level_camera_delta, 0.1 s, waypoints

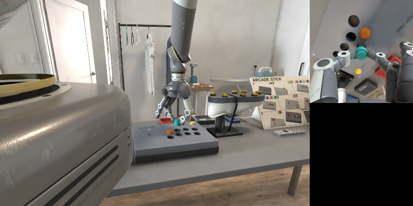R 98 260 661, 0 100 0, -68 0 73, 27, tips 0 -27 175, 30 99 175, 0 24 177, -30 95 176. Base. Camera 377, 0 27 96, 100 2 0

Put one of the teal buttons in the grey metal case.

R499528501500500499486t500510497i500500500m500483494r500500500 B501500500
